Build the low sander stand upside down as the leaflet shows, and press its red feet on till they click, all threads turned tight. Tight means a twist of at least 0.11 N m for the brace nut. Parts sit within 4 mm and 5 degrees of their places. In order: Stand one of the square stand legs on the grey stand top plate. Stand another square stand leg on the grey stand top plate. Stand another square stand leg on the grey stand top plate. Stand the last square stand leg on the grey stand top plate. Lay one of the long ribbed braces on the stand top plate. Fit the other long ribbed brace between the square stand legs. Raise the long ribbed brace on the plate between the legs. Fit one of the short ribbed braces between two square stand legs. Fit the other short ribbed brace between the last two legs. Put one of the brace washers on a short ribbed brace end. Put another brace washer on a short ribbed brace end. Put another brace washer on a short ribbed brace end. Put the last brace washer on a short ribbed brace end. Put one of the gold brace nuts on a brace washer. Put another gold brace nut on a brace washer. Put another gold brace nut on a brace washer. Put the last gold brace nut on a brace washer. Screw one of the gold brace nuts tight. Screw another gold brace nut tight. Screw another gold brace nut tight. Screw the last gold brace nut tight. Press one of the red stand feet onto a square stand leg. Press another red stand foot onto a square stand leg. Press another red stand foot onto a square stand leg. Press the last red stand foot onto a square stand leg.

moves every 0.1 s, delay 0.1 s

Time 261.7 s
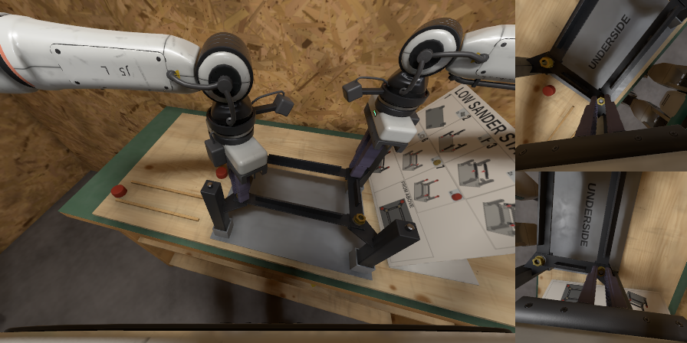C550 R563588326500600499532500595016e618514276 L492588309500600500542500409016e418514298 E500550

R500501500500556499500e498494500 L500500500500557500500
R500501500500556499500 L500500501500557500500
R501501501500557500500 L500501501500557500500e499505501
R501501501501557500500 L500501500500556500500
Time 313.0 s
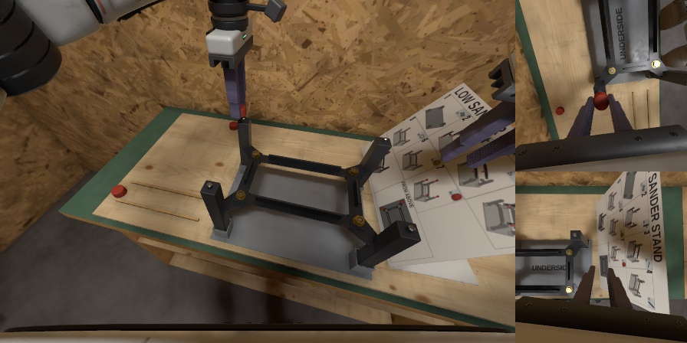C550 R587555306507597523592502461027e635518246 L490564355500600500476500403032e439509301 E500550

L506504499
L502504500
L500504500
L500505500
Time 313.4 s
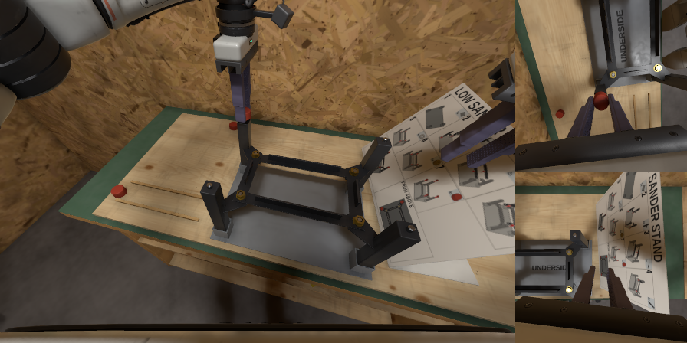C550 R587555306507597523592502461027e635518246 L492567355500600500476500403032e441510301 E500550

L500506500
L499507500
L499508500
hold
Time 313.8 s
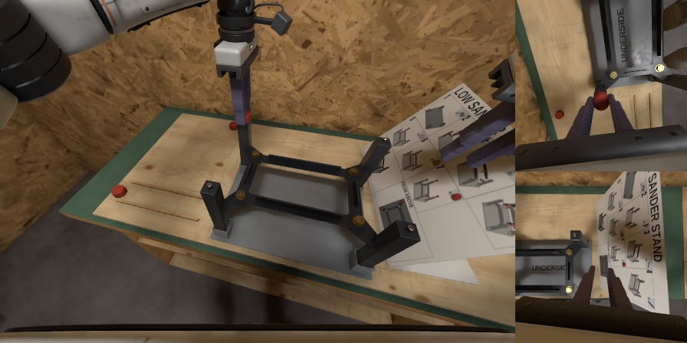C550 R587555306507597523592502461027e635518246 L492569355500600501475501403033e440511301 E500550

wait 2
L500504500
L500506500
L500509500
L500511500
L500514500
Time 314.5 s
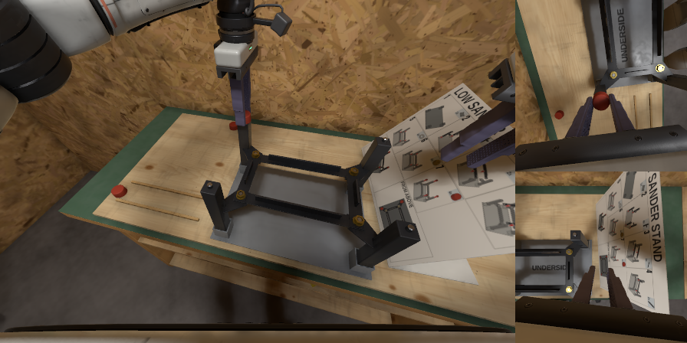C550 R587555306507597523592502461027e635518246 L492569355500600501476501403036e440511302 E500550

L500516500499500500500
L500518500
R500501502500500500500 L500521500
L500501502500500500500
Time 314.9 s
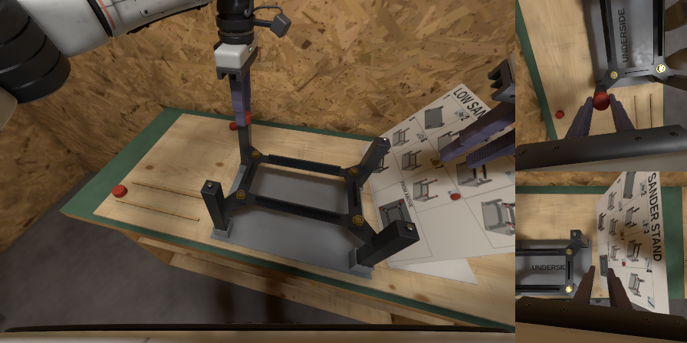C550 R587555306507597523592502461027e635518246 L492569355501600501476502403036e439512302 E500550

L500501501499500500500
hold
hold
hold
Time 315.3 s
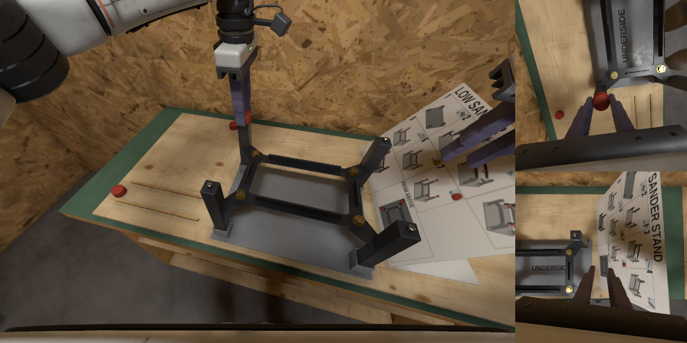C550 R587555306507597523592502461027e635518246 L492569355501600501476501403036e439512301 E500550

hold
L500501501499500501514
L500501500
hold
L499501500499501500500
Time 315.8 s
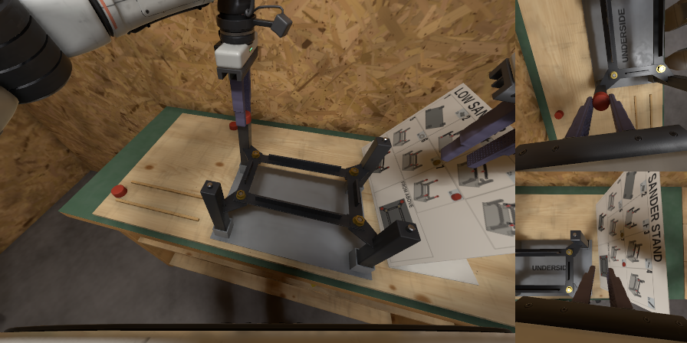C550 R587555306507597523592502461027e635518246 L492569355500600501476501403036e440512301 E500550

hold
hold
L501499499
L501490500
